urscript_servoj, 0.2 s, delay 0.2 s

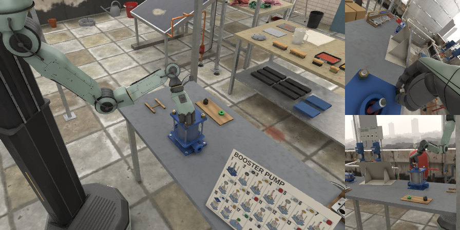R joints -38 28 84 -39 -105 72, 615 268 211, 0 0 -100, 68 -73 0, 11, tips 18 41 148, 32 71 150, 8 70 149, -13 51 68. Torso joints 822. Base. Camera 850 -624 1049, -25 72 -65, 95 33 0
servoj([-0.6687, 0.4931, 1.4668, -0.6741, -1.8292, 1.2630])
rq_move(231)
set_thumb([0.018, 0.041, 0.148])
set_index([0.032, 0.071, 0.150])
set_middle([0.008, 0.070, 0.149])
set_ring([-0.013, 0.051, 0.068])
set_torso([0.822])
set_base([0.000, 0.000, 0.0000])

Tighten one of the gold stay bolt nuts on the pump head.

servoj([-0.6677, 0.4921, 1.4706, -0.6733, -1.8304, 1.2612])
rq_move(204)
set_thumb([0.019, 0.033, 0.148])
set_index([0.031, 0.079, 0.150])
set_middle([0.008, 0.079, 0.149])
set_ring([-0.013, 0.049, 0.072])
